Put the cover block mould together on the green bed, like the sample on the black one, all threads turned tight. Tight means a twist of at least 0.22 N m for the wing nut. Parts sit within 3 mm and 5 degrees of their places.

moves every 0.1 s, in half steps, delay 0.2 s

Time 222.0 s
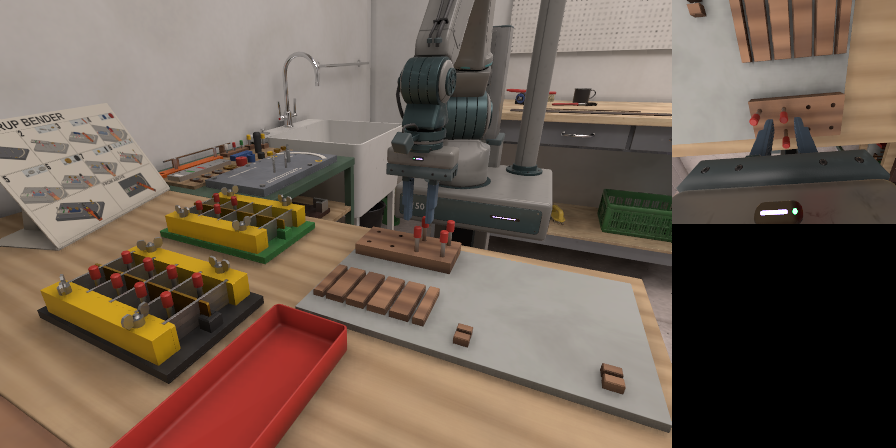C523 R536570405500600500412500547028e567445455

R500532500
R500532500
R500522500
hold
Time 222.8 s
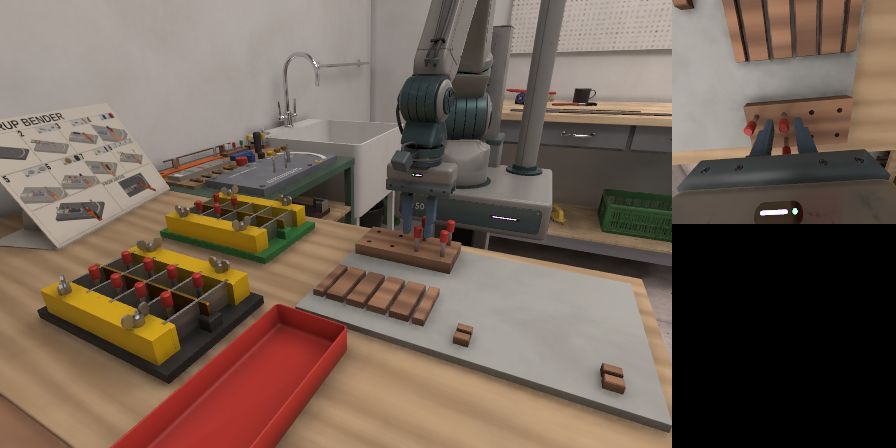C523 R536577405500600500412500547028e565447449

R499498502500500500472
hold
R500500500
hold
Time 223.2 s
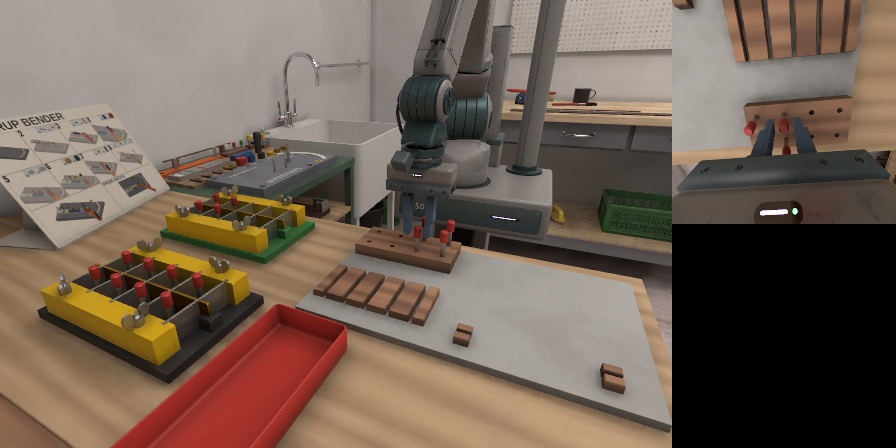C523 R535576406500600500412500547012e565447450

R500498500
R500484500
R499466502
R491444506
R478434512
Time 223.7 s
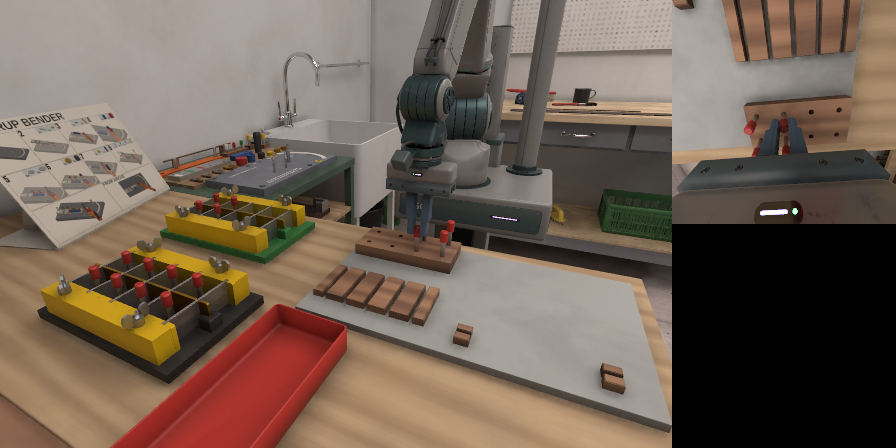C523 R535575405500600500412500547012e566446452

R449442526
R422460542
R405480553
R402494555
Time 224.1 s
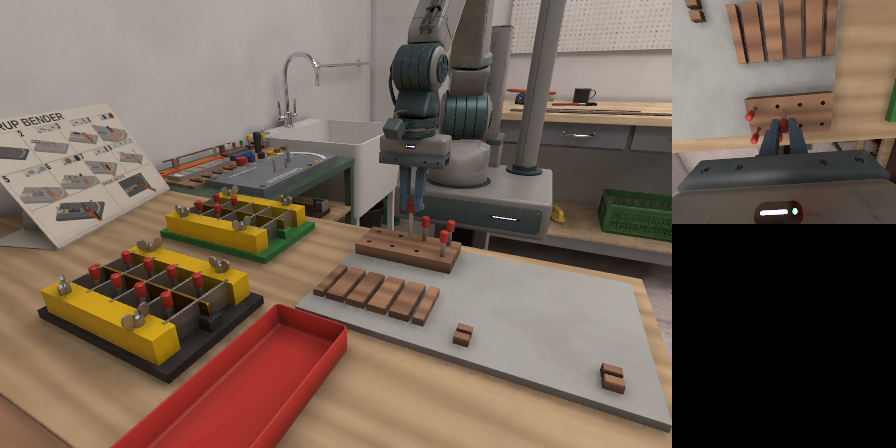C523 R529563409500600499412500547012e566443462

R400500557
R397500554e467510481
R399500556
R400500554
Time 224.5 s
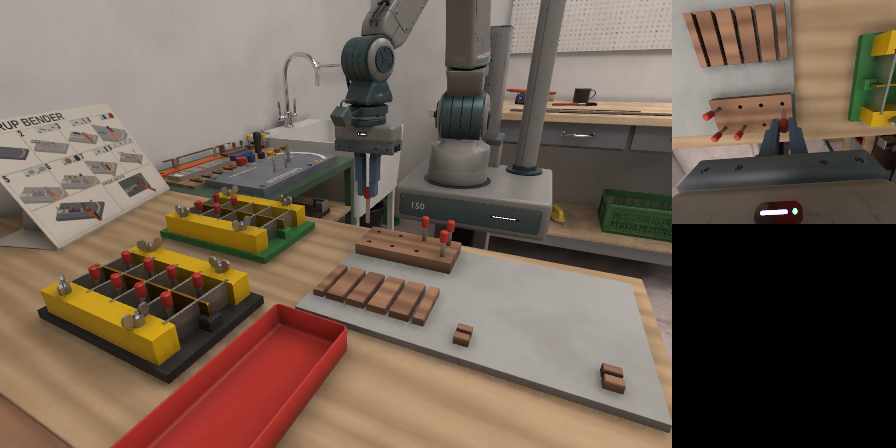C523 R508561420501600499412501547012e559444460

R399500556
R399500556
R400500557
R399500556
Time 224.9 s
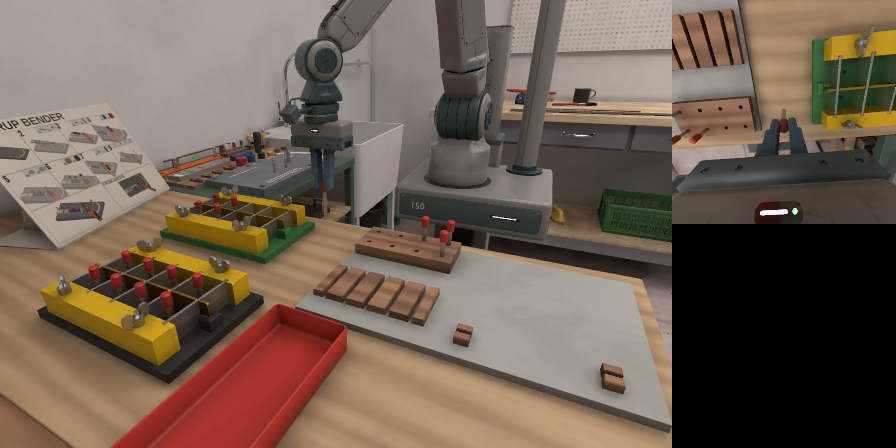C523 R484561433501600499412501547012e549448457

R399500556
R400502554
R407508551
R417516546
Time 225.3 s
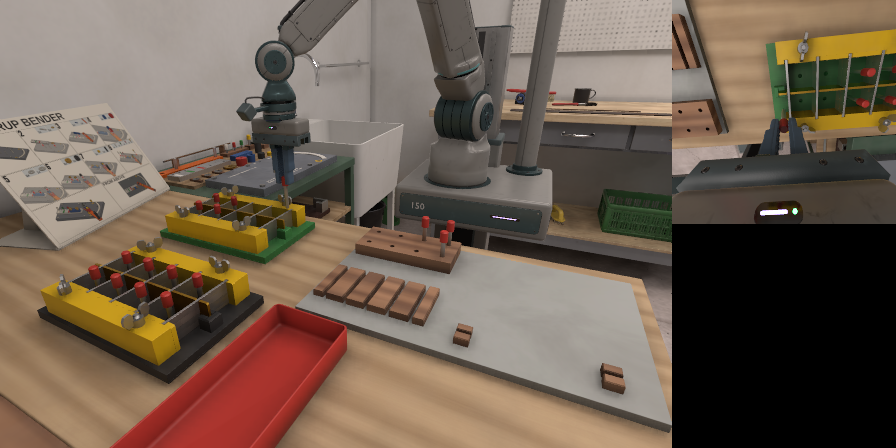C523 R466561442500600499412501547012e536454455

R440532533
R466546519
R488550507
R497542501
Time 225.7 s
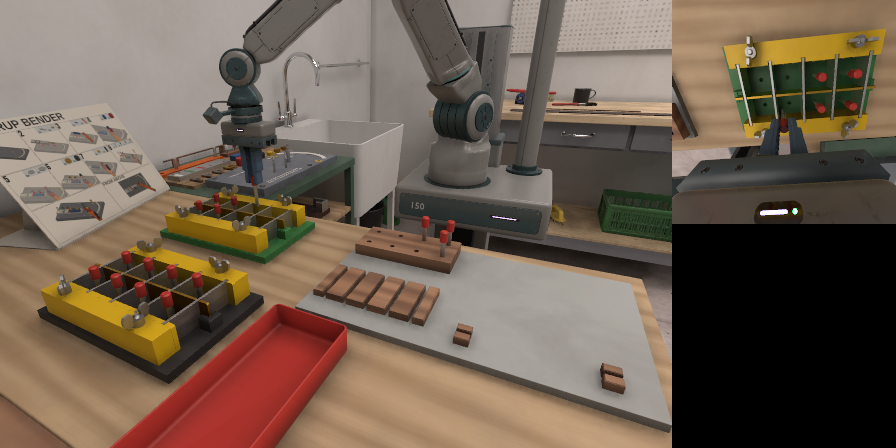C523 R451566451500600499412501547012e524460455

R500526500
R500512500
hold
hold
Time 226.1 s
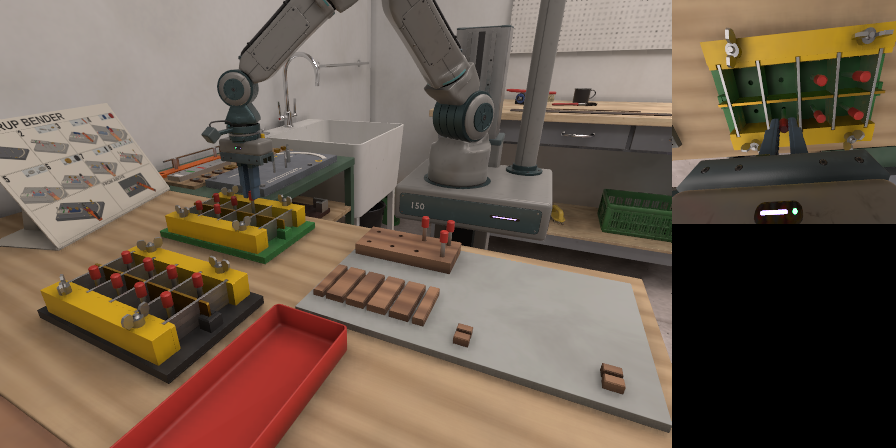C523 R450574451500600499412500547012e521463454

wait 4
R501500498
R501504498
R500506500
R500510500
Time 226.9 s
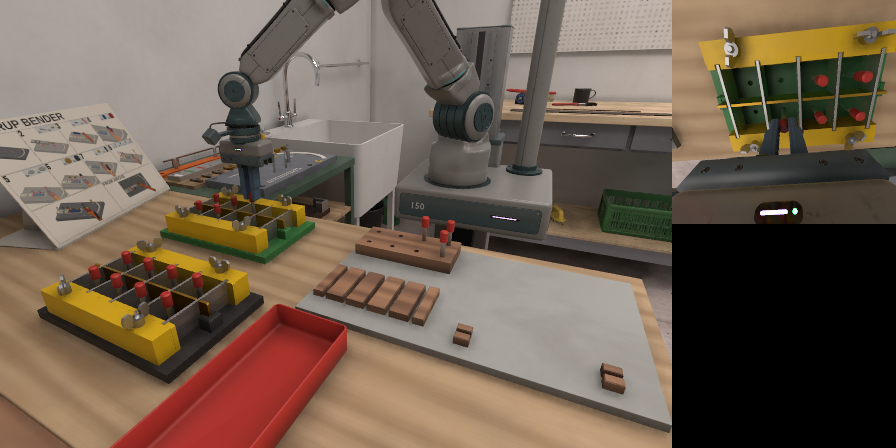C523 R450574451500600499412500547012e521463454

R500510500
R502512501
R500512500
R500512500
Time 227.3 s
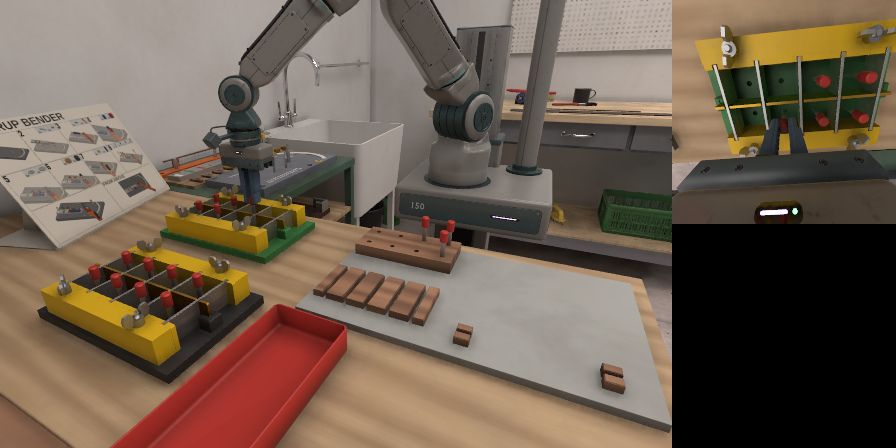C523 R450576451500600499412500547012e520464454

R500512500
hold
R500504500
hold
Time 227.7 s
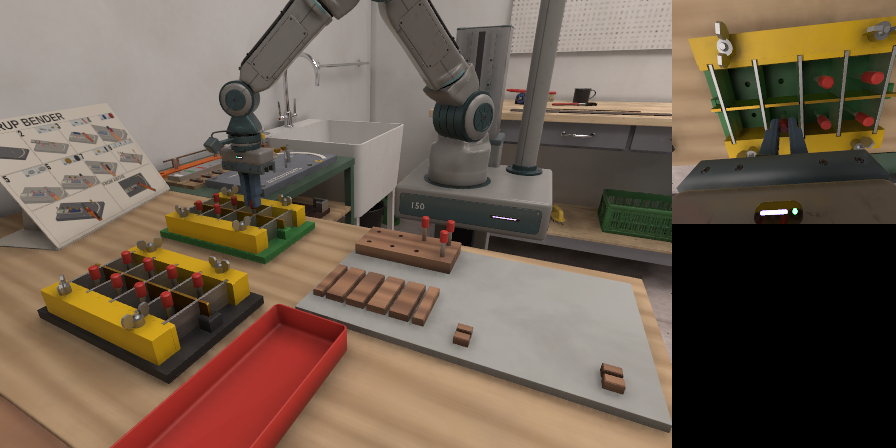C523 R450578451500600499412500547012e519465453

hold
R500502500501500498516
hold
R500502500500500500500
Re503500492
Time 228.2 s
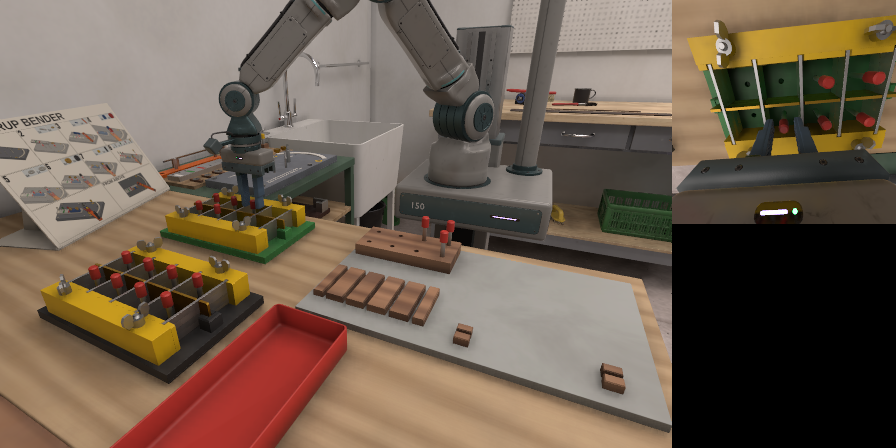C523 R450579451501600500412501547028e519465453

R500494500
R501480498
R507462497
R522450493
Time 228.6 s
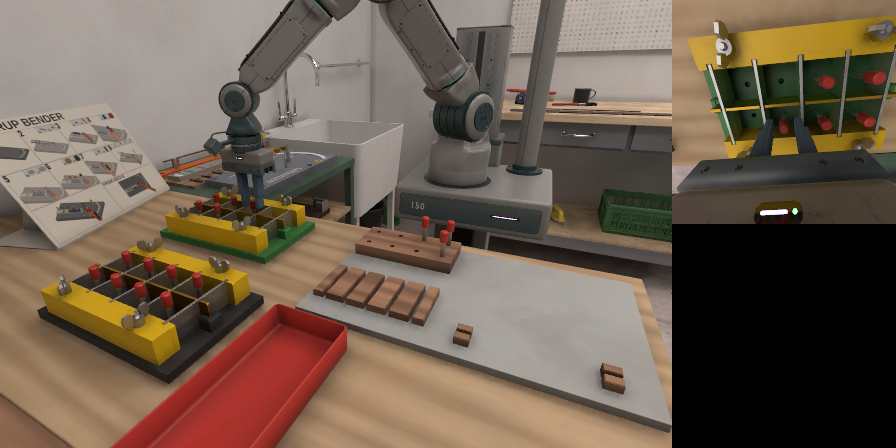C523 R450577451500600500412501547028e520465452

R544450484
R575462470
R597474461
R610486457
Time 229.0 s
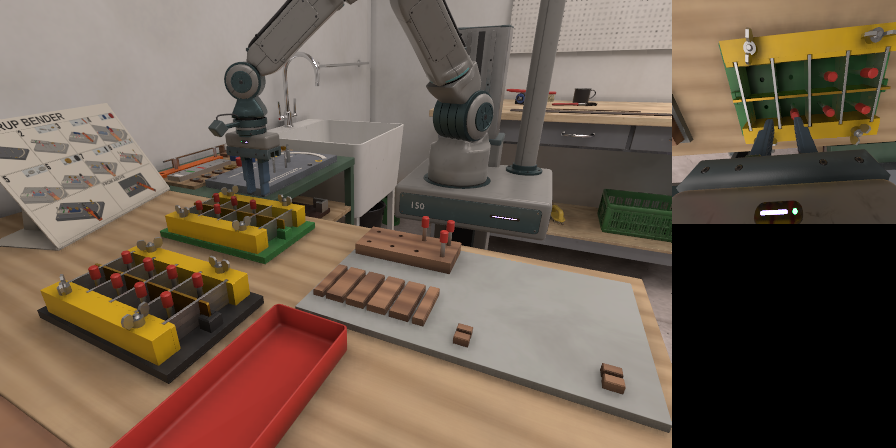C523 R459568448500600499412500547028e530457454

R610492457
R608494459
R610492457
R610492457
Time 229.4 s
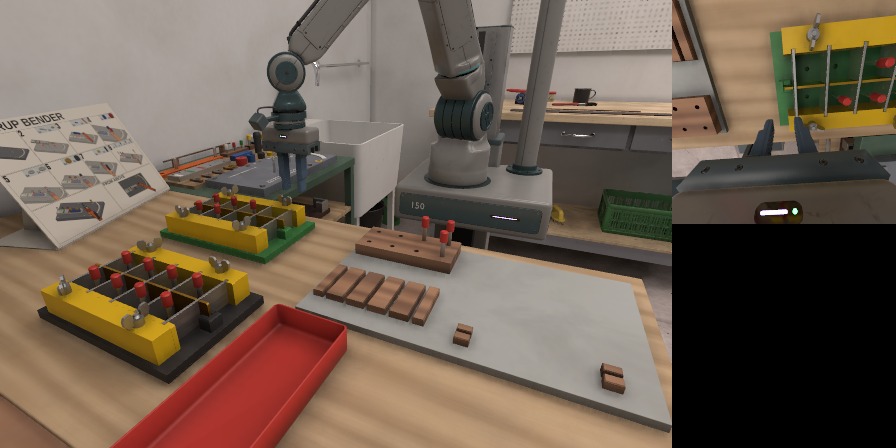C523 R481565439500600500412500547028e546449456

R608494456
R607494458
R608492456
R610492457
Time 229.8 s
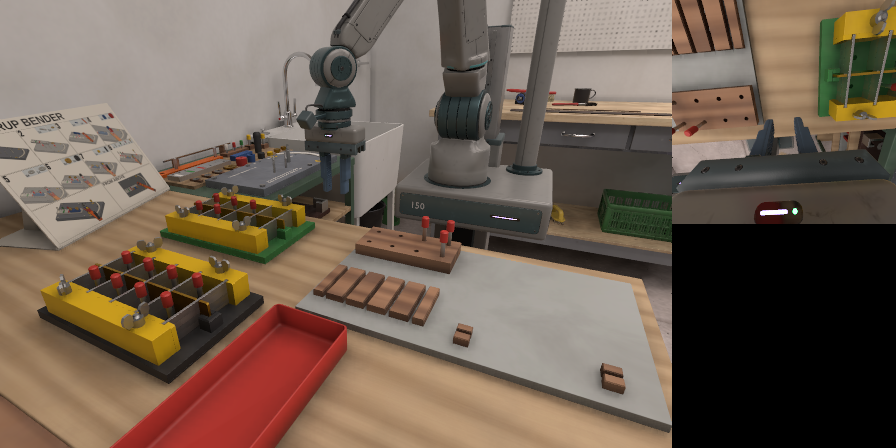C523 R504564431500600500412500547028e559444462

R610494457
R608496456
R603500460
R590510466
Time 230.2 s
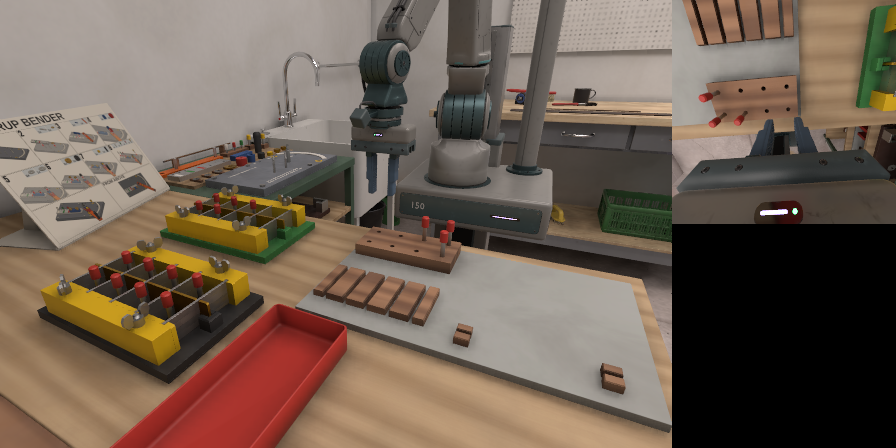C523 R526563422500600500412500547028e567441469

R570522474
R540532483
R514534493
R501522498
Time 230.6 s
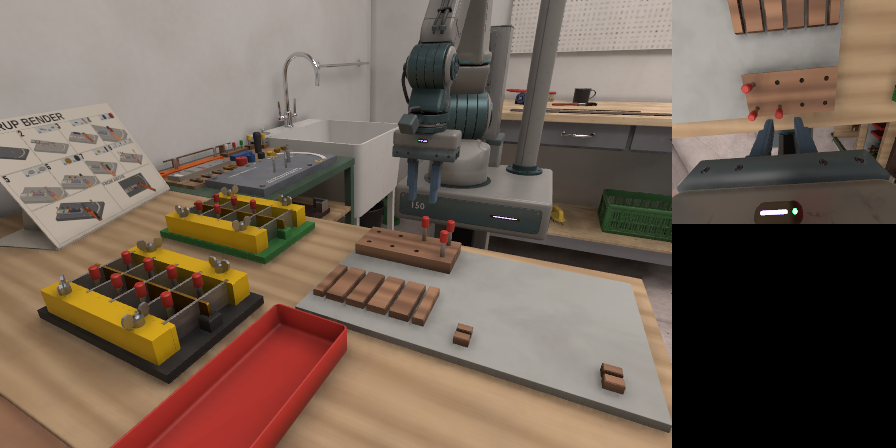C523 R541567417500600500412500547028e570441467

hold
hold
R500500500
hold
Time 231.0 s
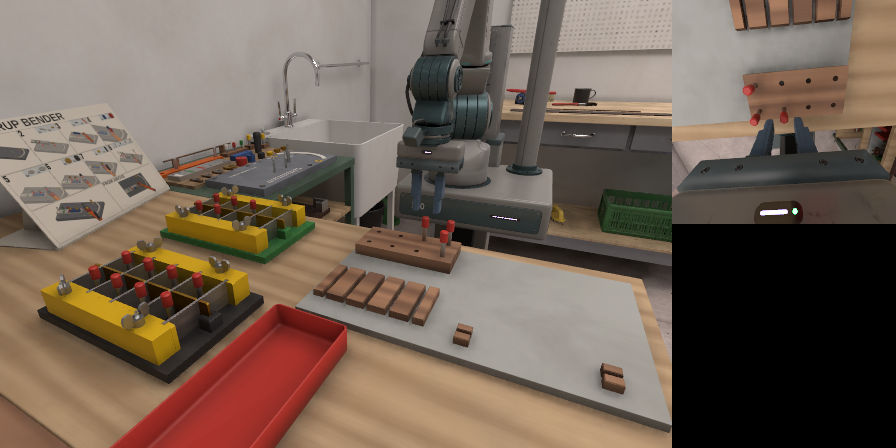C523 R541569416500600500412500547028e569442464

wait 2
R499512502
R499524502
R500534500
R501532498499500502500
R500522500
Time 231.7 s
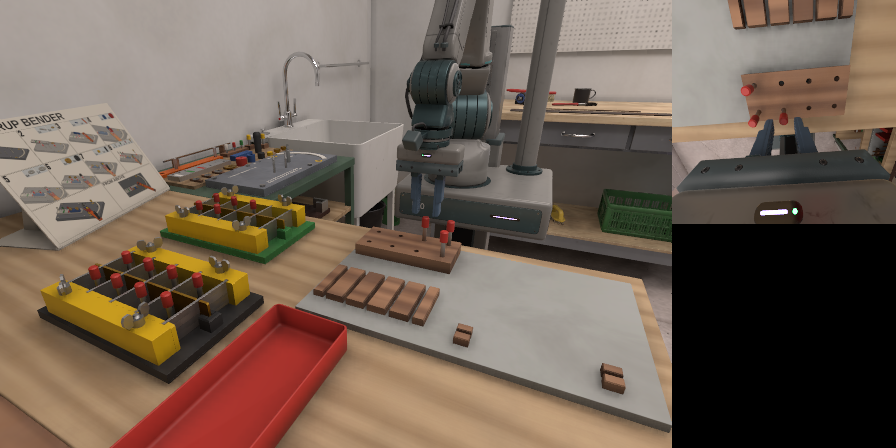C523 R541573417500600500412500547028e568443460

hold
R500502500
hold
hold
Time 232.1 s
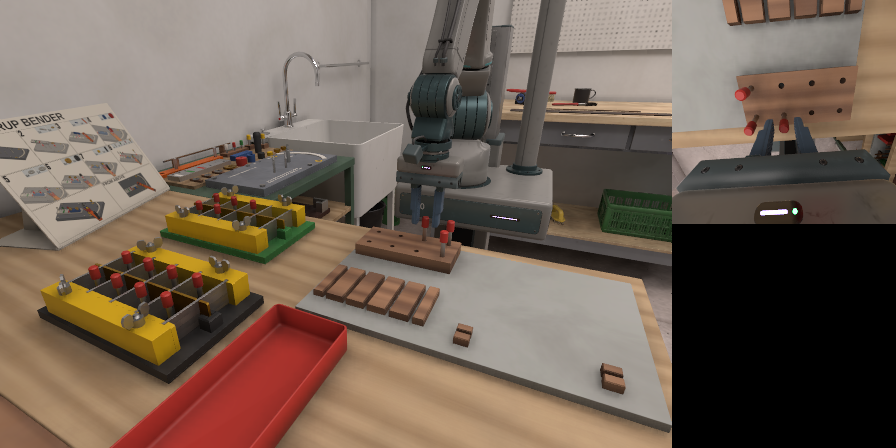C523 R541577416500600499412500547028e567444457

hold
R499500502500500500472
hold
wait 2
R500496500
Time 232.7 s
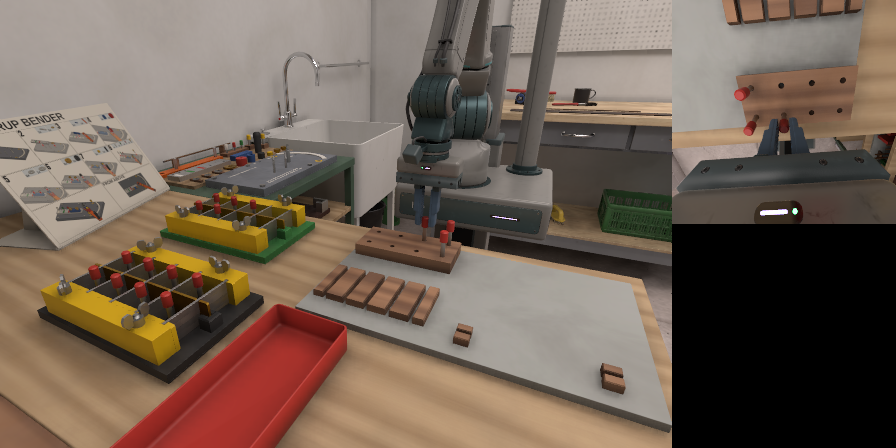C523 R541577417500600500412500547012e567444457

R500482500
R498464499
R489444502
R472434506
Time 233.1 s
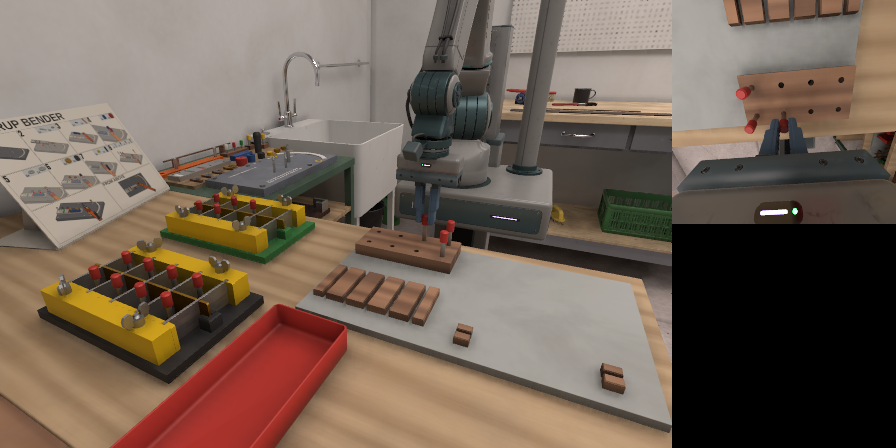C523 R541573416500600499412500547012e568443461

R440444515
R411462523
R391482527
R386494528
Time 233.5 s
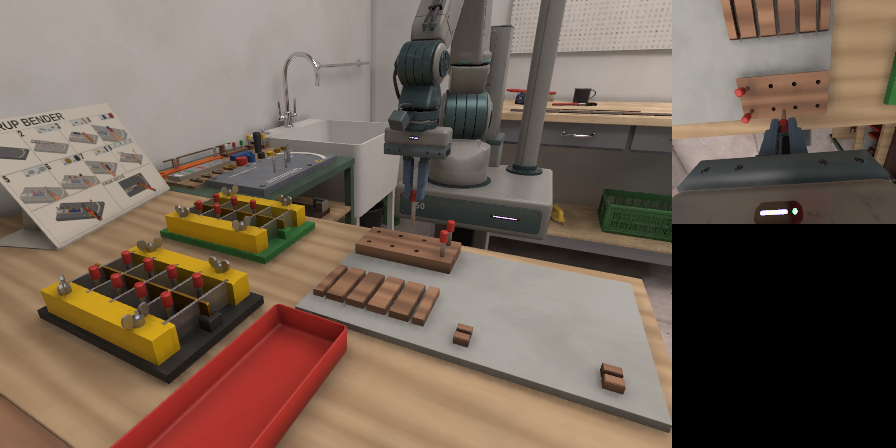C523 R530562419500600499412500547012e568441469

R386500528
R384500527e460516455
R386500528
R386500528
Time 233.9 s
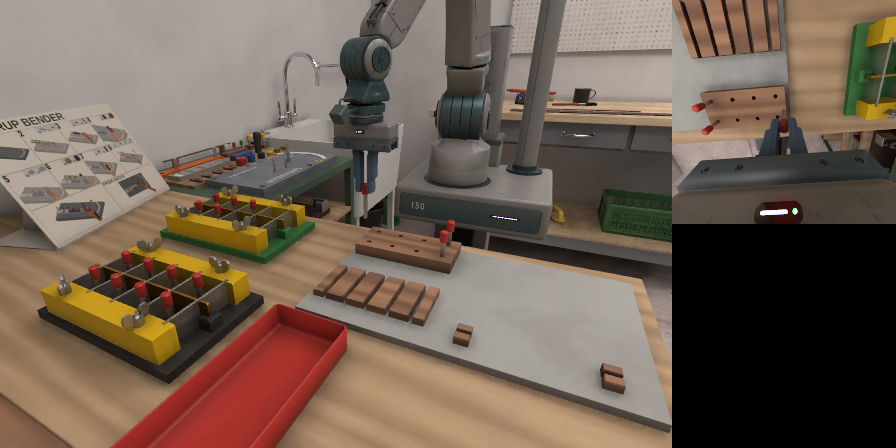C523 R507561424500600499412501547012e561444462

R386500528
R384500527500500500500
R386500528
R386500528
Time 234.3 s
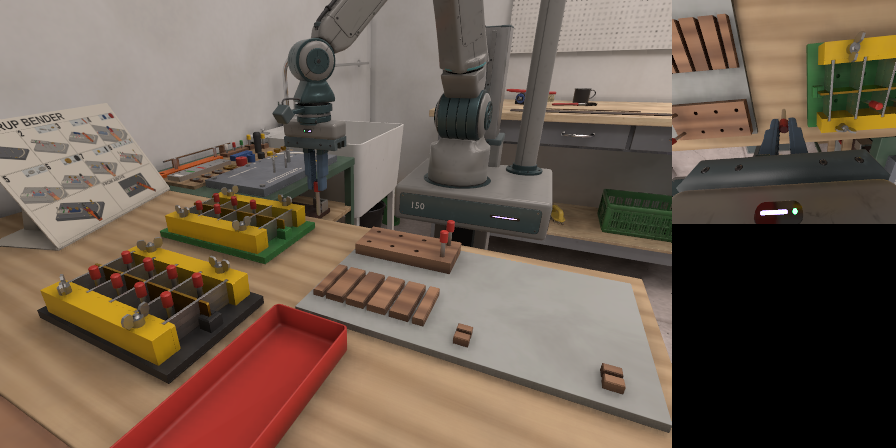C523 R483561430500600499412501547012e548449454

R386500528
R387502526
R393506525
R403516524
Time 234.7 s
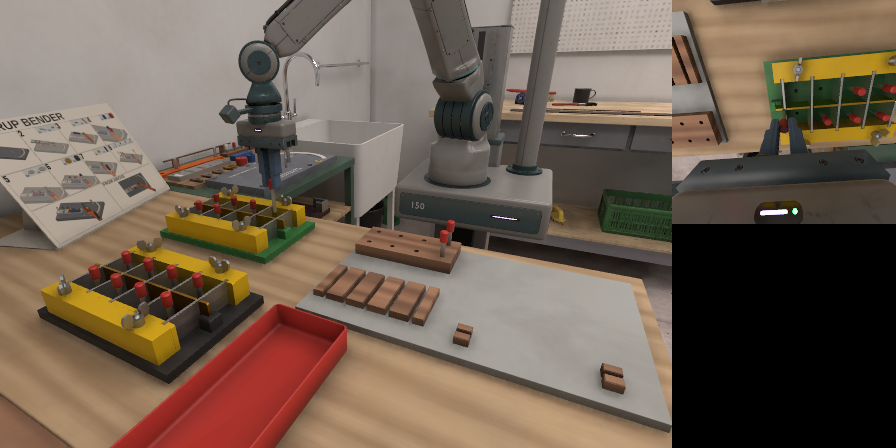C523 R460561435501600499412501547012e533457450

R430532516
R460546510
R484550502
R496544499
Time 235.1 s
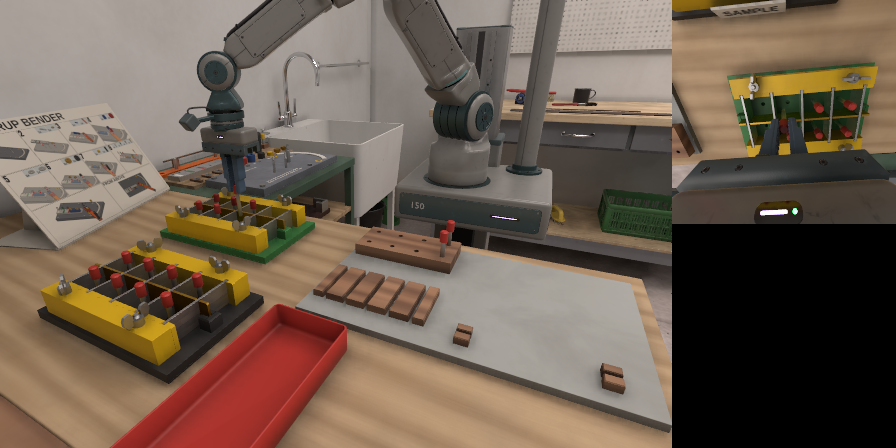C523 R444567438501600499412501547012e521466449

R500528500
hold
hold
hold
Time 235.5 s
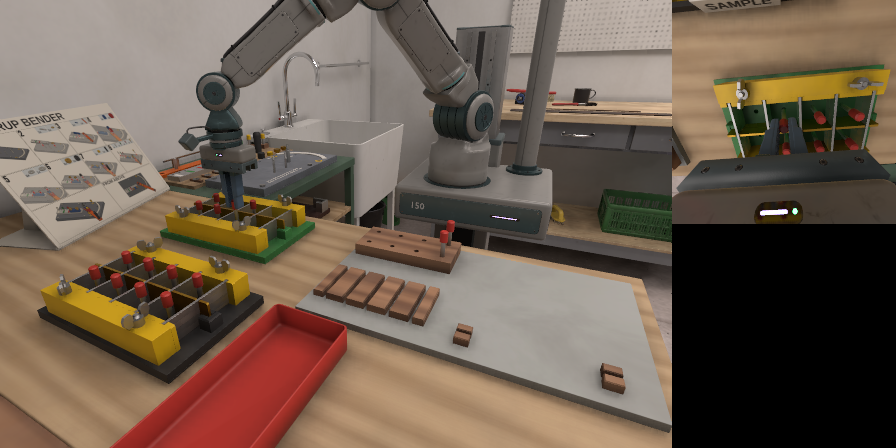C523 R444574438500600499412501547012e518468448

hold
R500500500
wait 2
R500502500
R500504500
R500506500
R502506501
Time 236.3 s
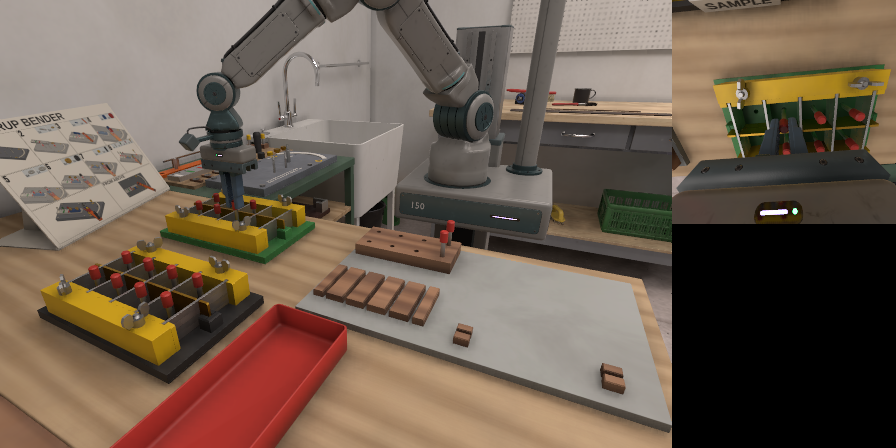C523 R444574438500600499412501547012e518468448

R502508501
R500510500502500501500
R500512500e498510489
R500512500
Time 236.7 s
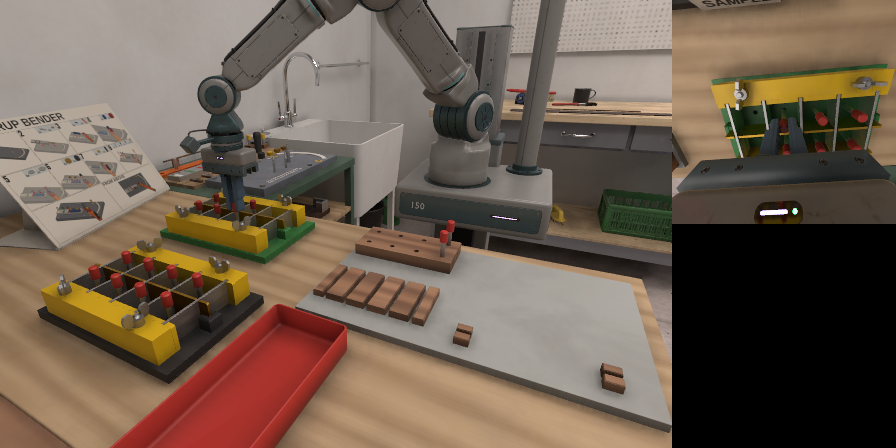C523 R444576439500600499412500547012e517469448

R500512500
R500510500
R500508500
hold
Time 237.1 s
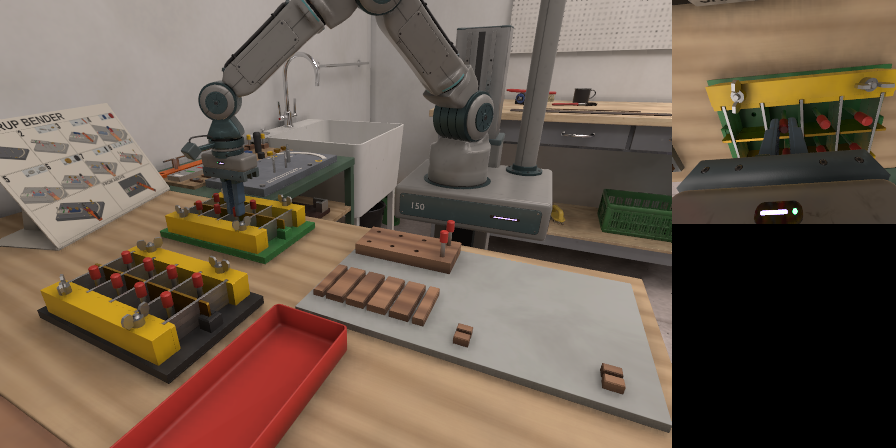C523 R444578438500600500412500547012e517471446

hold
R500504500501500498516
hold
R500502500
hold
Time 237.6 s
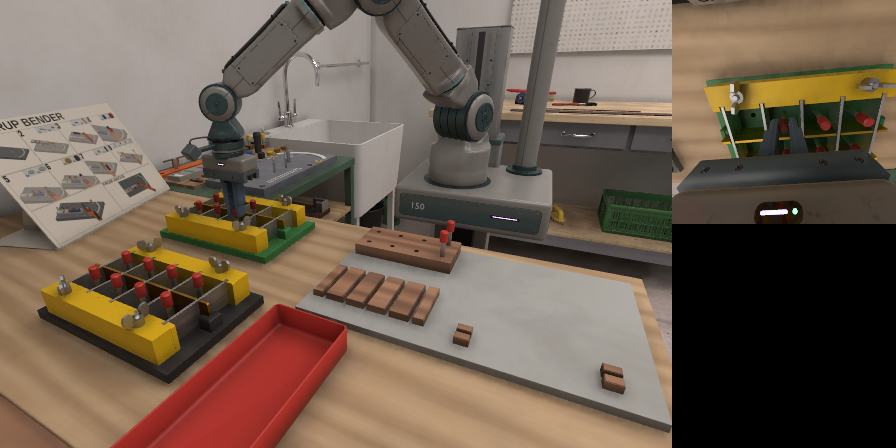C523 R444579438500600500412500547028e517471446

R500494500
R500480500
R506462499
R522450493
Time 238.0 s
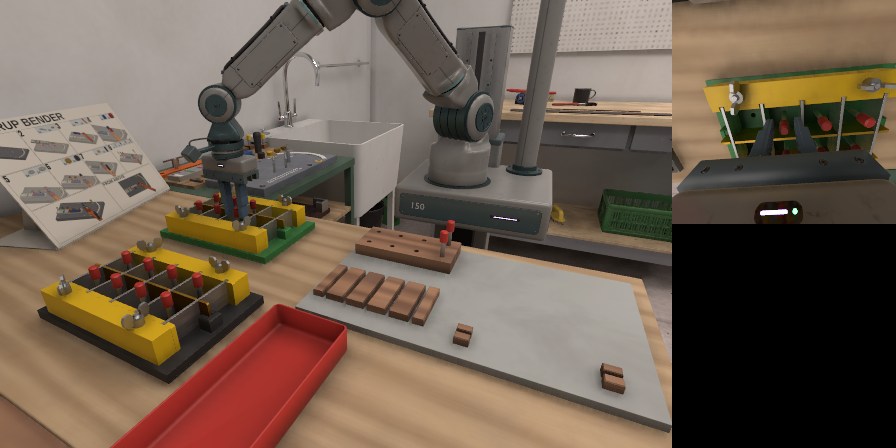C523 R444578438500600500412500547028e517470446

R545450482
R576462468
R597476461
R608486459
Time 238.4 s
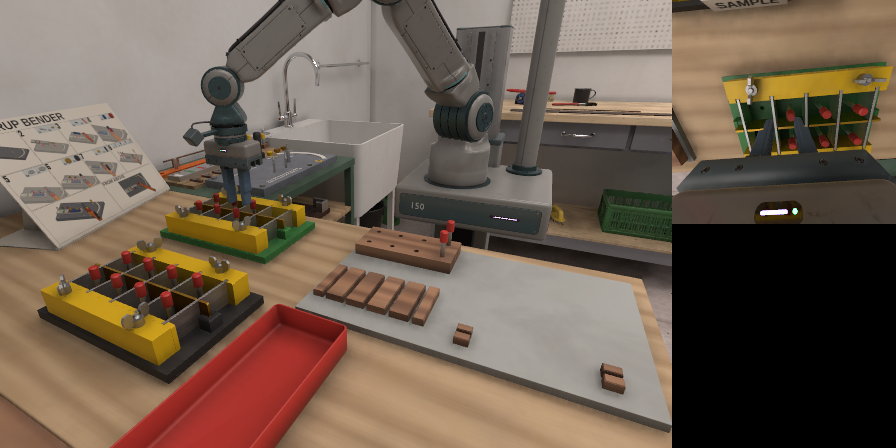C523 R450569436500600500412500547028e526463447

R610490457498500499500
R610492457
R610494457
R608494456e569470507
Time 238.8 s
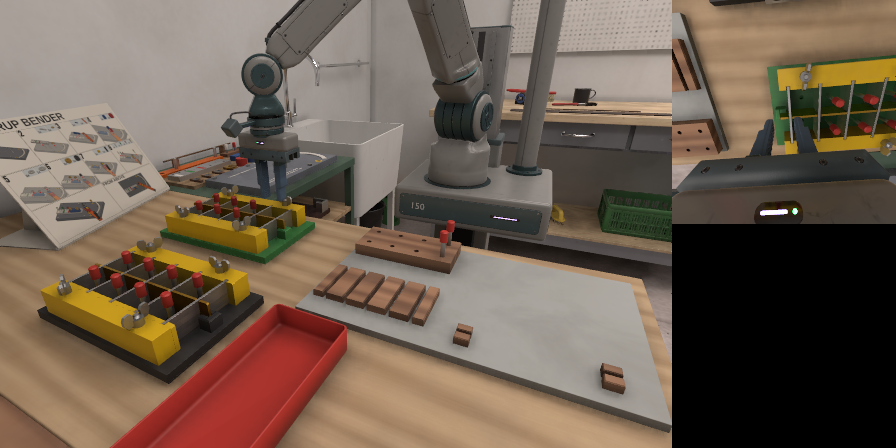C523 R472566428500600500412500547028e542454449

R608494456
R610494457
R608494459
R610492457
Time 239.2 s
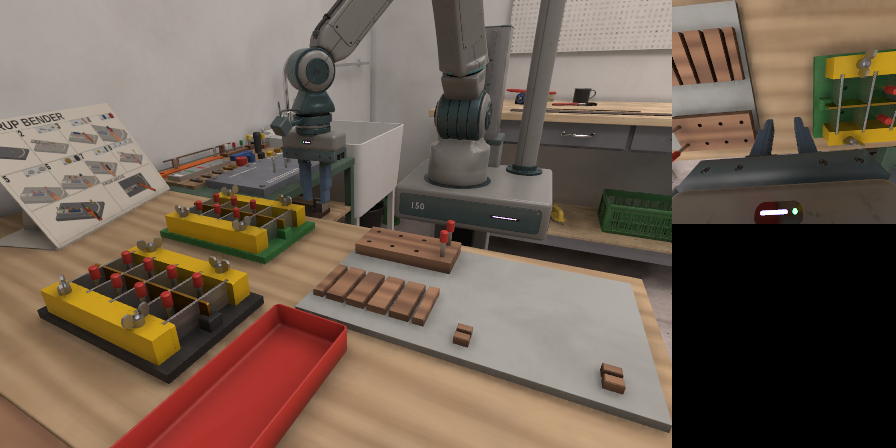C523 R495565419500600500412500547028e555448452

R608492456
R608494456
R608494456
R610496457
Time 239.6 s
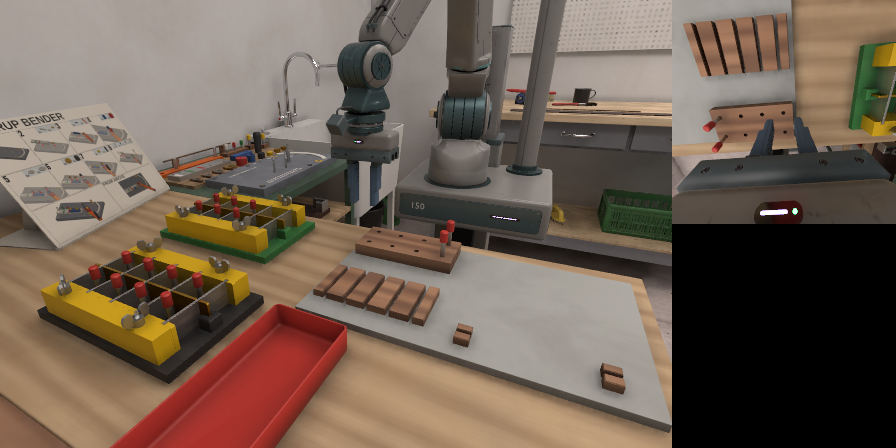C523 R517563411500600500412500547028e565445457

R604500458
R591512464
R568522473
R539532485
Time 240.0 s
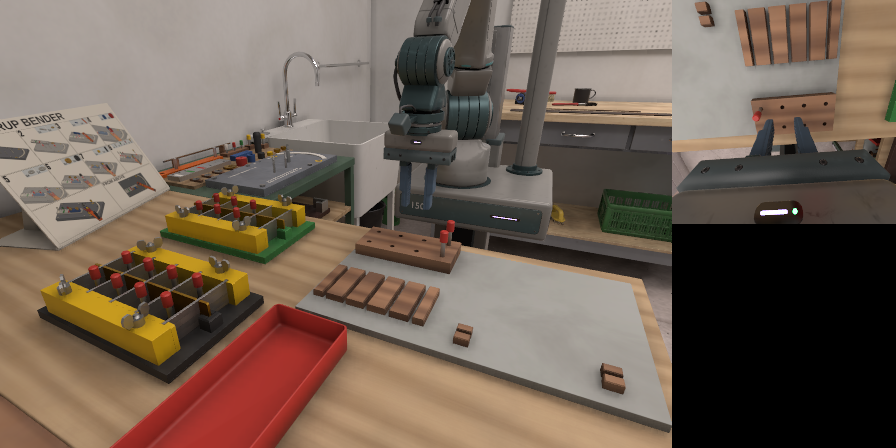C523 R539563402500600500412500547028e571444458

R513534494
R501522498
R500508500
hold
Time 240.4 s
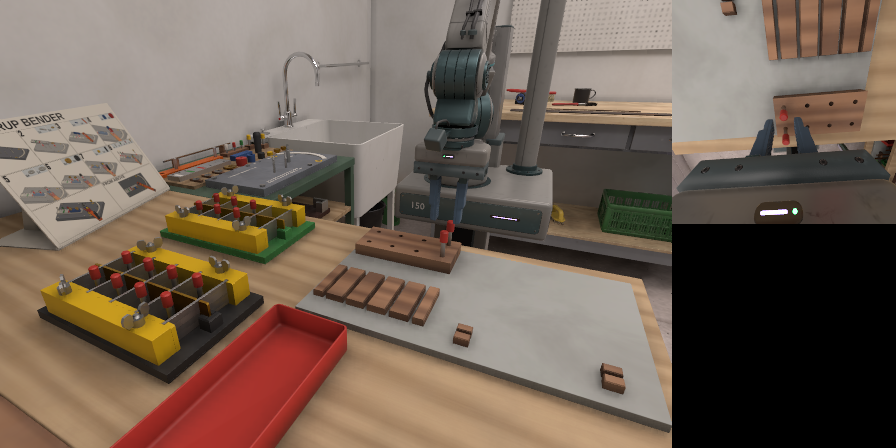C523 R546569400500600500412500547028e572445453

R500500500
hold
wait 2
R500512500
R500524500
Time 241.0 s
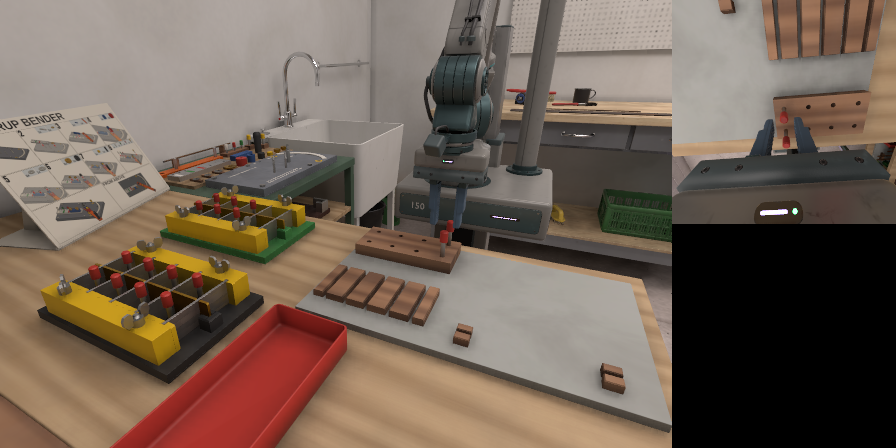C523 R546569400501600500412501547028e572445453

R500534500
R499534502499500502500
R499522502
R500510500
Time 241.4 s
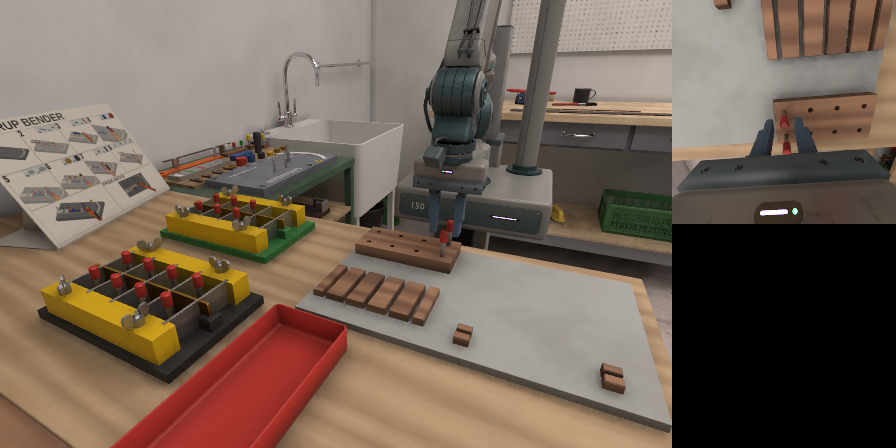C523 R546575400500600500412500547028e571447448

hold
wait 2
R500498500500500500472
hold
R500500500
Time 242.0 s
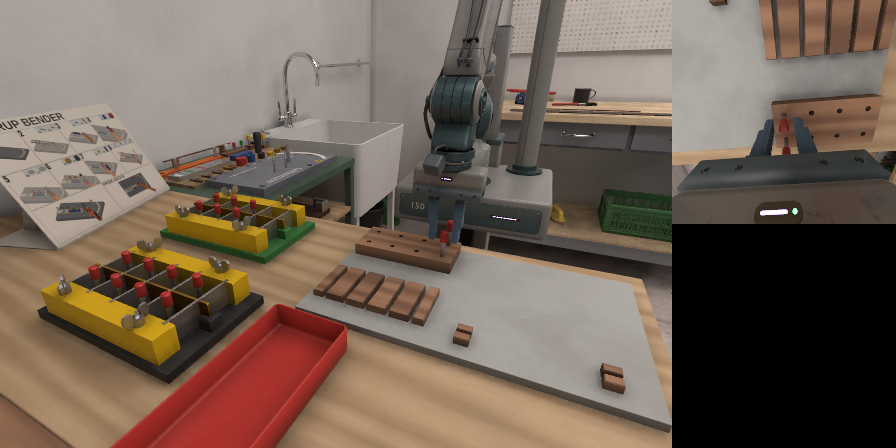C523 R546577400500600500412500547028e571448447

hold
R500492500
R500476500
R496456502
